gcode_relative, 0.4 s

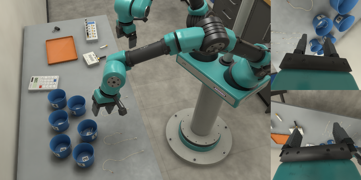R 509 -261 203, 0 0 -100, 0 100 0, 94. L 819 6 149, 34 -9 -94, 93 -12 35, 51. Camera 1074 593 972, -39 -54 -75, -81 59 0

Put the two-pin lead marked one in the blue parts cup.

T2 G91 G1 X-2.5 Y0.1 Z0.2
